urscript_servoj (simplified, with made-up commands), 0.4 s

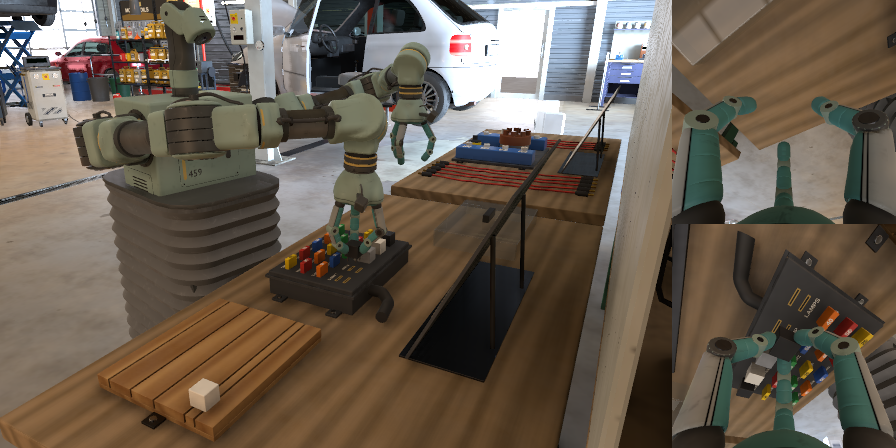R joints 101 3 -96 67 -112 112 13, 541 28 964, -6 -1 -100, -97 -24 6, 24, tips 0 -18 144, 19 11 145, -18 10 145. L joints 131 78 -108 113 -125 136 -92, 360 442 1041, 0 0 -100, 24 -97 0, 71, tips 0 43 146, 37 -22 146, -37 -22 146. Torso joints 305. Base. Camera 1135 -645 1334, -65 68 -34, 72 69 -1
right: servoj([1.7659, 0.0569, -1.6712, 1.1752, -1.9469, 1.9533, 0.2280])
right: rq_move(211)
right: set_thumb([0.000, -0.018, 0.144])
right: set_index([0.019, 0.011, 0.145])
right: set_middle([-0.018, 0.010, 0.145])
left: servoj([2.2908, 1.3629, -1.8918, 1.9645, -2.1832, 2.3790, -1.5995])
left: rq_move(128)
left: set_thumb([0.000, 0.043, 0.146])
left: set_index([0.037, -0.022, 0.146])
left: set_middle([-0.037, -0.022, 0.146])
set_torso([0.305])
set_base([0.000, 0.000, 0.0000])

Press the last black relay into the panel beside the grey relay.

right: servoj([1.7420, 0.0504, -1.6725, 1.1786, -1.9553, 1.9309, 0.2476])
right: rq_move(210)
right: set_thumb([0.000, 0.012, 0.124])
right: set_index([-0.022, -0.011, 0.109])
right: set_middle([0.023, -0.011, 0.109])
left: servoj([2.2909, 1.3636, -1.8917, 1.9647, -2.1834, 2.3793, -1.6003])
left: rq_move(127)
left: set_index([0.038, -0.022, 0.146])
left: set_middle([-0.038, -0.022, 0.146])
set_base([0.000, 0.000, 0.0003])
